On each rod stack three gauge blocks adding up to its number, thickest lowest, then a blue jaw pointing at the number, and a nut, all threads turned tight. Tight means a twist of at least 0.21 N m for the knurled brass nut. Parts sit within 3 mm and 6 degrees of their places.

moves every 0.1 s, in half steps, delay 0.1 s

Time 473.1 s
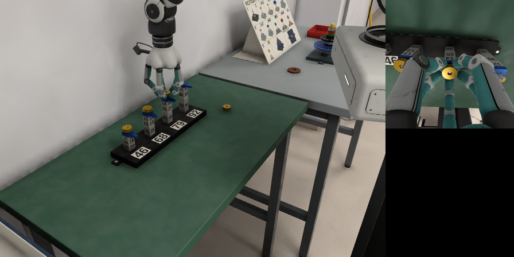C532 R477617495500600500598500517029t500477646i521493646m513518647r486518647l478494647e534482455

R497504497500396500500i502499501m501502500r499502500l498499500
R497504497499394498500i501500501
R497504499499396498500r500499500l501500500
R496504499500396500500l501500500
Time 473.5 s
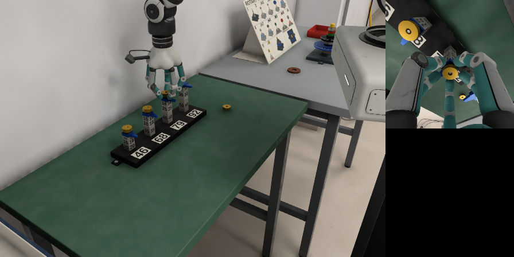C532 R477617495500600500558500582034t500475647i524492647m515521647r485521647l475492647e534482455

R497504499500396500500
R497504499500396500500
R497504497500394500500
R497504497500394500500
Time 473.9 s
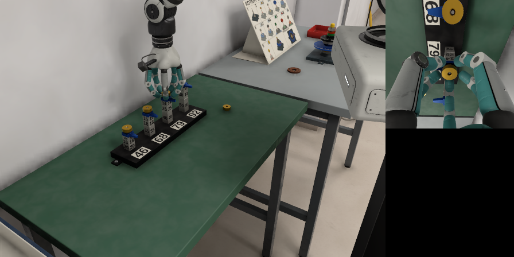C532 R477617495500600500483500599034t500475647i524492647m515521647r485520647l476492647e534482455

R497502499500396500500
R497502499500396500500
R497504499502396499500
R497504499502396499500
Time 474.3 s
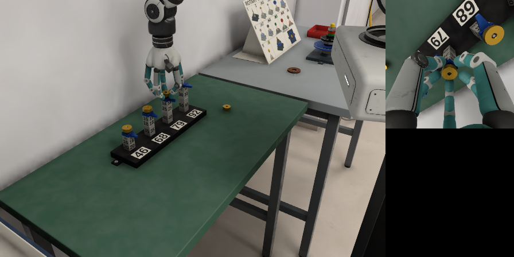C532 R477617495500600500419500558034t500475647i524492647m515521647r485520647l476492647e534482455

R497502499500396500500
R497502499499396498500
R497504499500394500500
R497504497500394500500
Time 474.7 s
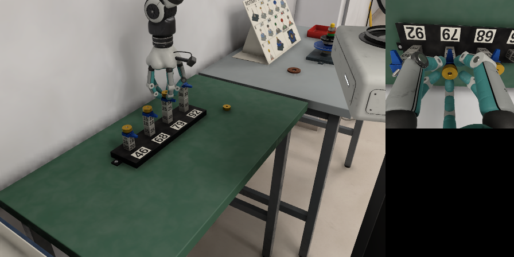C532 R477617495500600500401500484034t500475647i524492647m515521647r485520647l476492647e534482455

R497502499502396499500
R497502499502396499500
R497504499500396500500
R497504499500396500500
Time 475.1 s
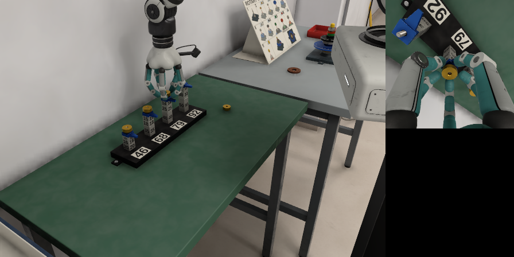C532 R477617495500600500442500419034t500475647i524492647m515521647r485520647l476492647e534482455

R496504499500396500500
R495502498500394500500
R497502497502394499500
R497504499502396499500
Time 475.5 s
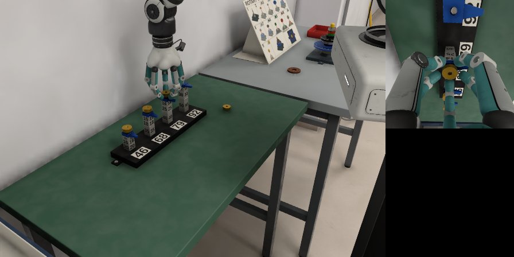C532 R477617495500600500517500401034t500475647i524492647m515521647r485520647l476492647e534482455

R497504499500408500500
R497502499500424500500
R497502499500452500500
R495504498499480498500
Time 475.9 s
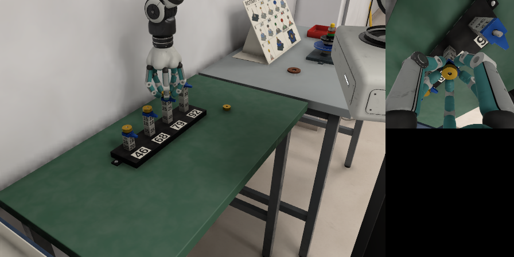C532 R477617495500600500572500430034t500475647i524492647m515521647r485520647l476492647e534482455

hold
R497504499
hold
hold
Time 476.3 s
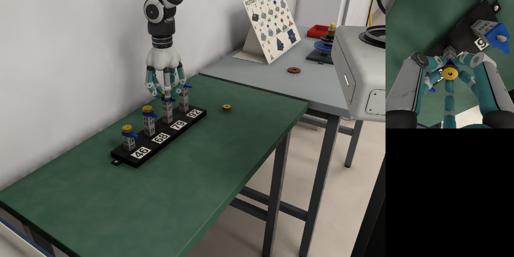C532 R477618495500600500575500434034t500475647i524492647m515521647r485520647l476492647e534482455

Rt500503500i497501500m499498500r502498500l502501500
Rt500505500i495502500m497496500r503496500l505502500
Rt500505500i495502500m497496500r503496500
R497502497500502500500t500506500i494502500m497496500r503496500l505501500
Rt500501500i494502500m497496500r501499500l505501500
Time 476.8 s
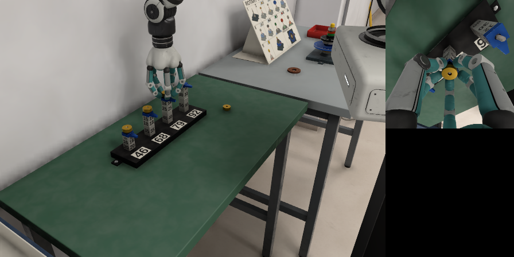C532 R477618495500600500575500433027t500479647i520493647m513518647r487517647l479494647e534482455

R497502499500506500500i499500499l501500499
R497504499500528500500t500507496i492502495m496494496r505493496l507502496
R497504499500554500500t500512494i486505491m492489492r509487492l514505492
R497504499502580499500t500515492i481507489m489485489r512483489l519506489
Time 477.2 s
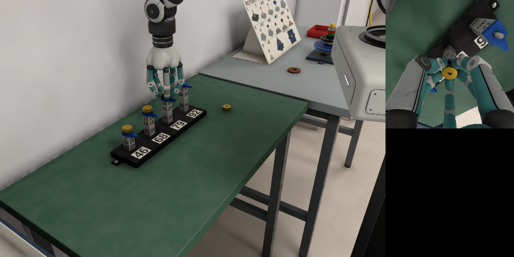C532 R477617495500600500568500426025t500480647i519493647m512516647r488517647l480494647e534482455

R497502497502596499500m489486490
R497502497500602500500i483507490m488487490l519504490
R497502499500604500500l518503490
R497502499499606498500r510484489
